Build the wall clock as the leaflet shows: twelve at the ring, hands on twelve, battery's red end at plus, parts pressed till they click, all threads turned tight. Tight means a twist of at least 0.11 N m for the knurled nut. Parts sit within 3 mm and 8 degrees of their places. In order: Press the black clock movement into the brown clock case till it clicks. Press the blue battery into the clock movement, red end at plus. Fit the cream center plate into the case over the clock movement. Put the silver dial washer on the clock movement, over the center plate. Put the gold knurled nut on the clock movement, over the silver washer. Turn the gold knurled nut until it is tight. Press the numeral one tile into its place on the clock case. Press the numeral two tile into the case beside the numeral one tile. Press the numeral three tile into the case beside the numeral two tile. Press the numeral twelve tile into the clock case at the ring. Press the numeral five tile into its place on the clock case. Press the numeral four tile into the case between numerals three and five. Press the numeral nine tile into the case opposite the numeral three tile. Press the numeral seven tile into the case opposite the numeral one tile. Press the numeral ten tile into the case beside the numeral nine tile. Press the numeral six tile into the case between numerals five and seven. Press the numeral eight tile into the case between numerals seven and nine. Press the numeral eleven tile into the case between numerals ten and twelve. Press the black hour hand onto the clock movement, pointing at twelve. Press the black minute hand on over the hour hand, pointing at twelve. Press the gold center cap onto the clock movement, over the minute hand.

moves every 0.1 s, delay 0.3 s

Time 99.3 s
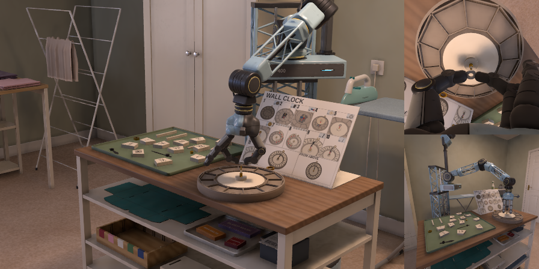C515 R535657727497600501401497514015t500479658i530613666m500517660r470615665e607533800

R499509498
R500511499
R500513500
R500512500
R500510500
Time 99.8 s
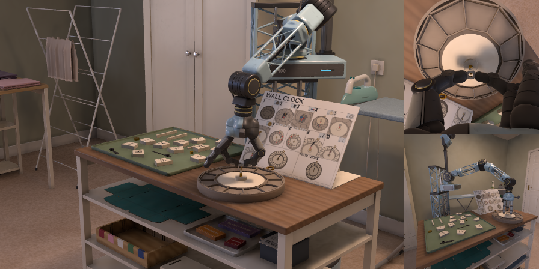C515 R534660726497600501401497514015t500479658i530613666m500517660r470615665e606535799

R500508500
R500508501
R500508501
R500508501
